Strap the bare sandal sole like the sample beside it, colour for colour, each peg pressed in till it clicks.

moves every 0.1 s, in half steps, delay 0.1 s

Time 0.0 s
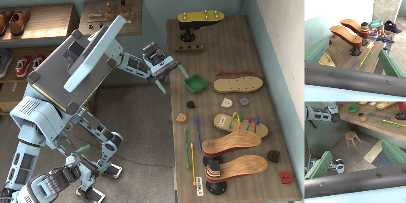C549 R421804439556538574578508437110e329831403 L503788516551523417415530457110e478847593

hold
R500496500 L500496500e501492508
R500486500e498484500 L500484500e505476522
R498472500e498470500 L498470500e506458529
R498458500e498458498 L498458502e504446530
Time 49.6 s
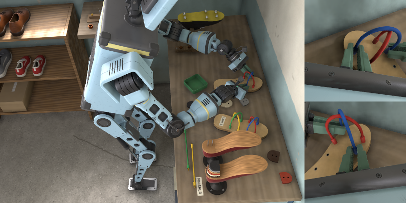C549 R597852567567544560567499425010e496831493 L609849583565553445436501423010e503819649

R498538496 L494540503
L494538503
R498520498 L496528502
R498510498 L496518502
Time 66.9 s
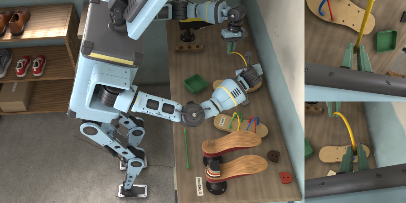C549 R589804555514555582594467505010e516786471 L575813592492597476403487479010e511776640

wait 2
R500518500502500502500 L498484502
R500536500506500501500 L499468504500498500500
R498544498506500501500 L499460504
R500540498506500501530 L499464504
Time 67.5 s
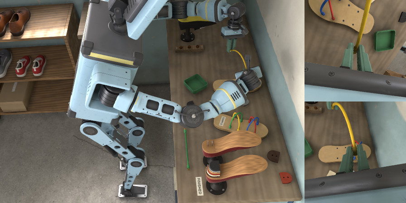C549 R589810555514553584595468504010e515790471 L575807593492597476403487478010e512774640

R500524500 L498478502502500500500
L500492502
R500500500
L500500500
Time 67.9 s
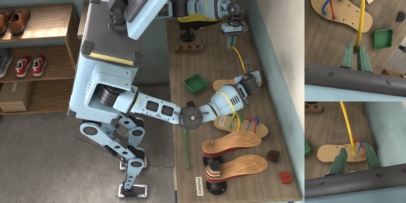C549 R589813555514551585595468504040e514792472 L575804594493597477403487478010e512772640

hold
R500500498496502501500
R499496494484506500500
R499490490468510500500
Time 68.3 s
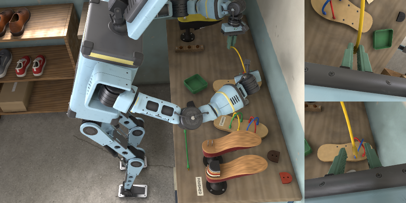C549 R589813555515554583595469504040e514791472 L575804593493597477403487478010e512772640

R496486486454512500500
R494484483445516499500
R495482478443518499500
R495482478445520497500
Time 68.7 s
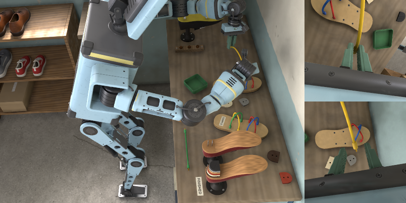C549 R588810551523579557595469505040e517781470 L575804593493597477403487478010e512772640

R496484482453516496500
R496486486465512496500
R499492492480508499500
hold
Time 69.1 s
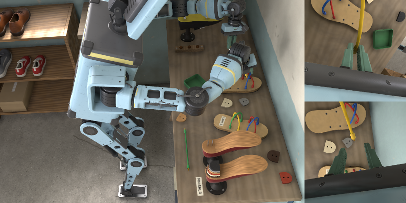C549 R587807547530592527595468504040e521768476 L575804594493597477403487478010e512772640

R500500500
hold
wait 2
R500498500
hold
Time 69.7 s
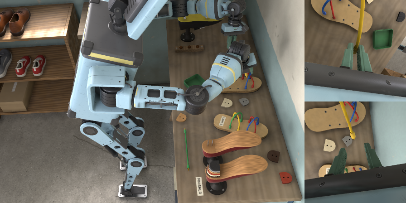C549 R587807548530592526595468504040e521768476 L575804593493597477403487478010e512772640

hold
hold
R505522524502498502500
R510542545506496501500
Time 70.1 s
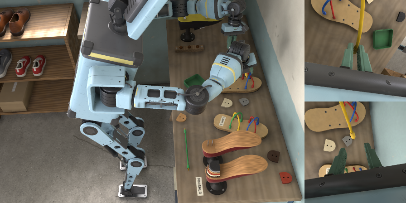C549 R588807548530592527595468504040e521768476 L575804593493597477403487478010e512772640

R510544545
R508528529504498501500
R502512514
R501504504
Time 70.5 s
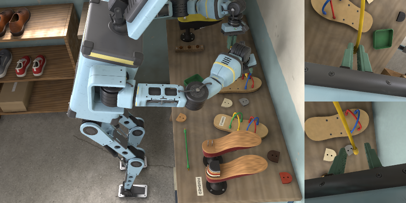C549 R589815556527591531595470505040e521771484 L575804594493597477403487478010e512772640

hold
hold
R500502500502500500500
R502502498502500502460
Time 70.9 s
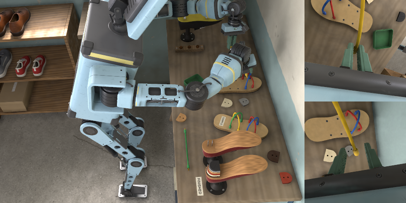C549 R589815556528591531595470505040e521772485 L575804593493597477403487478010e512772640

R502502498502500502500
R500500500
hold
hold
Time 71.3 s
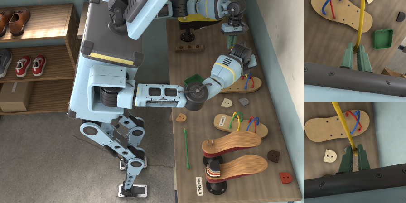C549 R589815556527591532595470504011e520772484 L575804593493597477403487478010e512772640

hold
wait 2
R501512506510512497500 L501516494491492491500
R500522514520524495500 L502532486484482482500
R498532518528532494500 L504546481477476475500
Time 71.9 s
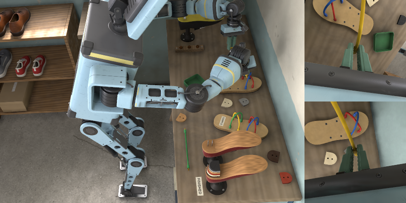C549 R589818557531588536595469494010e520775482 L575808592500596471404492473010e509777645

R497530521533536494500 L503548477472472471500
R496536519538538495500 L503552475468472472500
R499536520540536495500 L503552475466474472500
R499538520542534497500 L503554477464476474500
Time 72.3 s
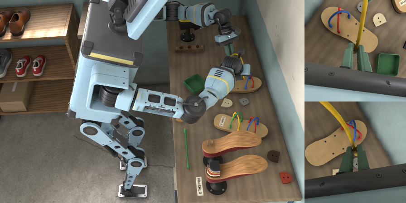C549 R589825562546575547587471460010e516787475 L576819587527584454411503454010e498791655

R498538518542532499500 L501554480462476475500
R496540519542530501500 L501556478463476477500
R496546517542528501500 L501560480463478477500
R498554512538522501500 L500564484467484480500
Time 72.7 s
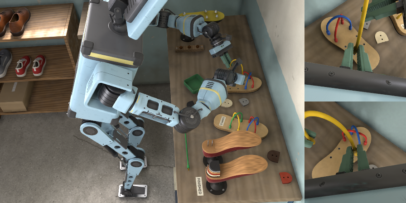C549 R589834566558559556575489434010e509802474 L577832582550562440422503438010e484806658

R497562508530518500500 L499566490474488485500
R499546506518510500500 L501548496487494492500
R500530502 L500530498496498497500
R502512500502500500500 L500512500
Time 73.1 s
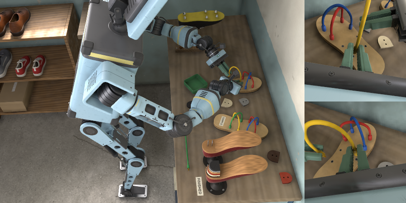C549 R588844567563550559569499427010e503811476 L577842581557551436425500434010e478813657

hold
hold
hold
R495508505500502500500 L501508494
R491516511500502502500 L501516490
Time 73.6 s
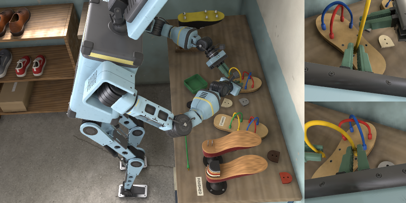C549 R588845567563550559569500427010e503811477 L577843581557551436425500433010e478814656

R493520509 L499520492
R500516502 L500518498
R500518500 L500516500
R500516500 L500514500
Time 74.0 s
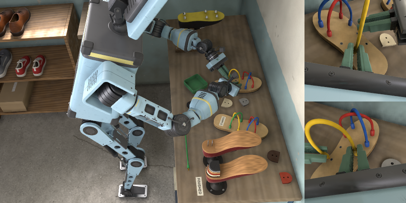C549 R587849568563550559568500427010e501813479 L577847580557551436425500434010e478815655

R498514500 L500514500
R500514500 L500514500
R498518498 L500516500
R498518498 L498516502
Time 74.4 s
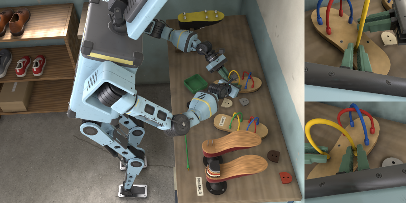C549 R587851568564549559568500427010e501814480 L577849580558550435425500434010e478816654

L498512502
R498514498
hold
hold
R498520498 L498518502
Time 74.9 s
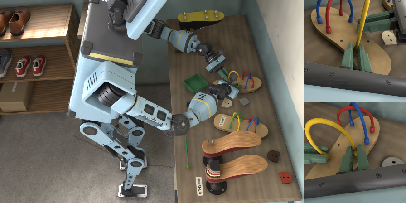C549 R588851568564549559568500427010e500814480 L577850580558549435425500433010e477816654

R496526499 L496524502
R496532499 L496532502
R496538497 L497538504
R496532497
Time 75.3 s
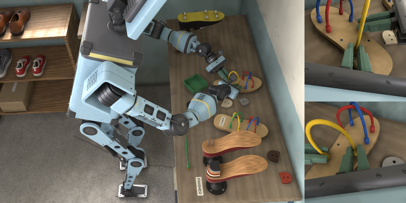C549 R587853568564548560568500427010e500815481 L577851579559548435425501433010e477817653

hold
R496520499 L496520502
R498510498 L498510502
L498508502
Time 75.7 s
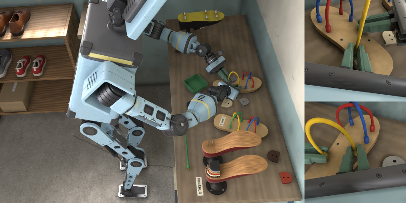C549 R587853568565547560568500427010e500815481 L577851579559548435425500433010e477817653

R498508498
hold
hold
R496508499496500502513 L496508502502500504513
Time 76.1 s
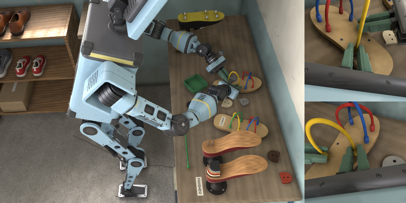C549 R588853568564549559568500427010e500815480 L577851579558549435425500433010e477817653

hold
R500502500
hold
hold
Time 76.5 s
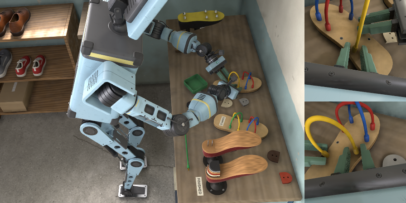C549 R587854568563550559568500427023e500815480 L577852580557550435425500433023e477817654

L500502500
R500502500 L500502500500500500500
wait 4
R500504500
hold
hold
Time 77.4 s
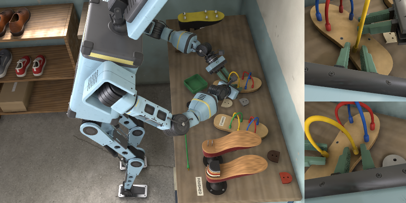C549 R587854568563550559568500427023e500815480 L577852580557550435425500433023e477817654

R491492491 L493492507
R481476480502502502500 L484478516502500500500
R468446468507506511500e489502445 L467454528512504496500
R454422459513510523500e492496435 L452438534524508495500
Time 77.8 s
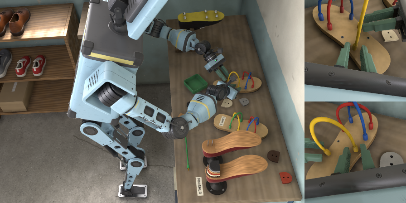C549 R584850565563551559567502426023e499816477 L575849582557551436425501434023e476816656

R454408459518518534500e495490444 L444432533537512493500
R459412463522524544509 L443436527547516492510
R461420463524526547500 L447438523551518491500
R459434461524528549500 L448444521552520493500
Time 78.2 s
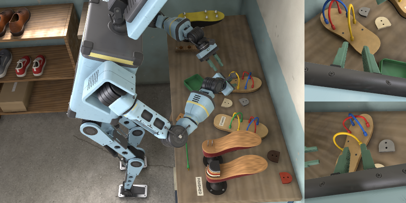C549 R575831556557559558552529419031e498814466 L562834590556565449420525445033e472807668

R454450456523530550500 L450444521552522495500
R449462452523532550500 L448444521552524497500
R443476449521532550500 L448444519552524499500
R440484443519534550500 L450444521551524502500
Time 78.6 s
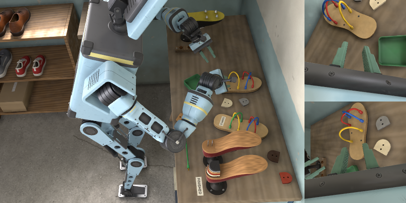C549 R564820546547568556517555419032e496814461 L551822594552579468415544471033e476797673

R438492441517534550500 L458452518543522503500
R438498439516536548500 L468462514533518502500
R436502440514536549500e469510464 L481480507518510502500
R436504438512538549500
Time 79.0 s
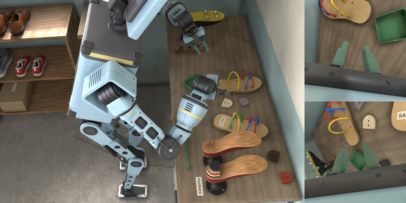C549 R549819532534577554470563429032e488817452 L542812598548586486413549497033e482788673

R436504438510540549500
R434504438510540547500 L502500500
R434508438508540547500
R436514438506540548500
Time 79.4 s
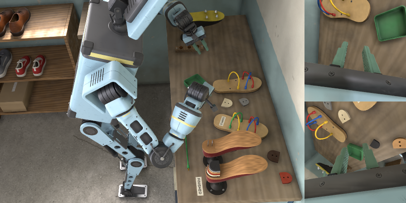C549 R537819520524582551435553445032e482819446 L543812598548587486412548498033e482788672

R436520438504540546500e454488443
R436530440504542546500e447484436
R438550441502542544500
R443572447499540542500
